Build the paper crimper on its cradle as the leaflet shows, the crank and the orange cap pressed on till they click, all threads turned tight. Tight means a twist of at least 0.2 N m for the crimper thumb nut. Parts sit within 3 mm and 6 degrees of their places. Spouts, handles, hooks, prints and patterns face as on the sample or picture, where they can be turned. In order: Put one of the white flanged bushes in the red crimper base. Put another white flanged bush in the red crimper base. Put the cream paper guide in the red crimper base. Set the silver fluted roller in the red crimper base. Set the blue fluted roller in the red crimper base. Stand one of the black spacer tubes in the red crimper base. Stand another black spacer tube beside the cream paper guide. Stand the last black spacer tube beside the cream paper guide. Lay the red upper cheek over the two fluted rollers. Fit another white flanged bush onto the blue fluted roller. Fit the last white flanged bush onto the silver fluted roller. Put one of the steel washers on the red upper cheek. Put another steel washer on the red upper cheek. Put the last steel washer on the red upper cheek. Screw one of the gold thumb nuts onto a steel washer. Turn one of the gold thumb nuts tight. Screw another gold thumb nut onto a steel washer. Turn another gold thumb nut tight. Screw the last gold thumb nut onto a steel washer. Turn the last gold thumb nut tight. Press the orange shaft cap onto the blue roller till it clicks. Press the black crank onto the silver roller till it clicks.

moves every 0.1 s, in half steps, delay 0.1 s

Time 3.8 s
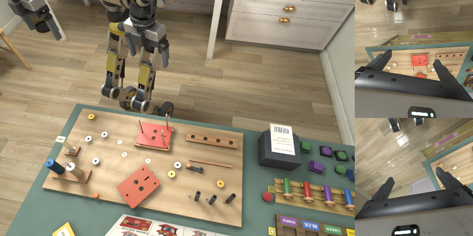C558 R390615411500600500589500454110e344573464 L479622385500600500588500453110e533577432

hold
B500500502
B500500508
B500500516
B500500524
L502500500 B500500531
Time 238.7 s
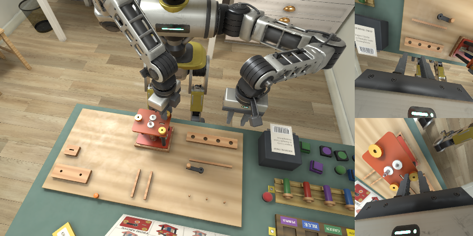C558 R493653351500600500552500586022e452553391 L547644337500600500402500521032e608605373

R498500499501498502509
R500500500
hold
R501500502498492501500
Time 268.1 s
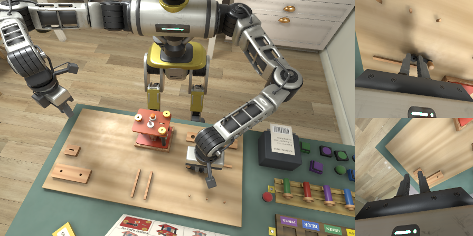C558 R413644348500600499583500444022e375599409 L522678311500600500401500516018e580620355

L488402509
L478398517500496500500e489448497
L464402527e480450495
L450414537502498499500e469456494
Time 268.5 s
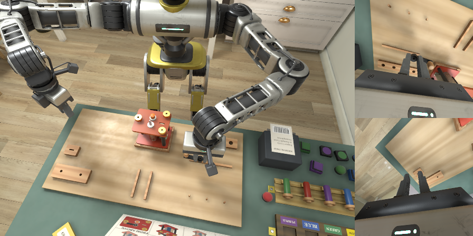C558 R413644348500600499583500444022e375599409 L518657314500600499401500514018e579610354

L437426544502496499500e461460494
L427442551500496500500e450464493
L420452557
L417462560501498502500
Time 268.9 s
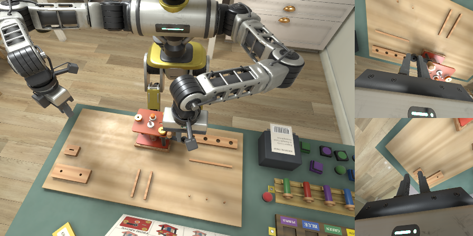C558 R413644348500600499583500444022e375599409 L505642324500600499401500512018e571601353

L414468559501496502500
L413474559
L418480558500498500500
L441508543500498500500
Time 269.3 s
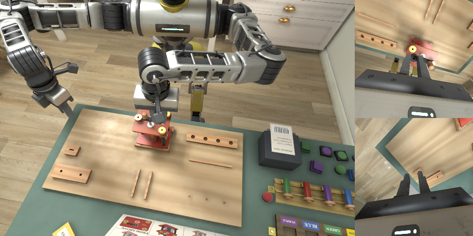C558 R413644348500600499583500444022e376599409 L484635338500600499400500510018e553596352

L465532524e475508499
L486530510e491508498
hold
hold
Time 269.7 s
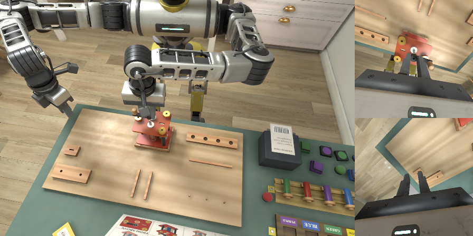C558 R413644348500600499583500444022e376599409 L480640342499600500400499509018e550597352

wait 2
L500500500500498500500
L499508498
L499520496500500500500
L499526498
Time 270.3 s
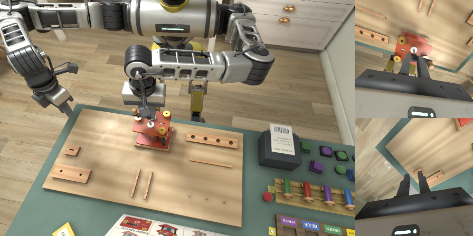C558 R413644348500600499583500444022e375599409 L480640342499600500400499508018e550598352

L500518500
L500512500
L500512500
L500510500
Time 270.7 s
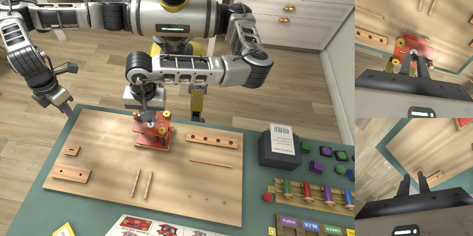C558 R413644348500600499583500444022e375599409 L479645341499600500400499509018e550600352

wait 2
L500500500
hold
L500504500
L500512500
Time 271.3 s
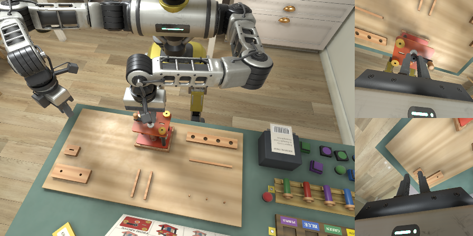C558 R413644348500600499583500444022e375599409 L479646341499600500400499509018e551601352

L500516500
L500524500
L499530498
L502538499
